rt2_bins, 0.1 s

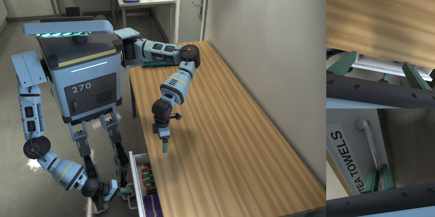R 467 -9 678, 26 82 -51, -16 -48 -86, 12. L 445 201 926, 0 1 -100, 95 -32 0, 108. Base. Camera 1227 -267 1893, -66 40 -64, 51 86 0

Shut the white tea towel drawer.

0 131 136 128 128 128 128 255 128 128 128 128 128 128 5 128 128 128
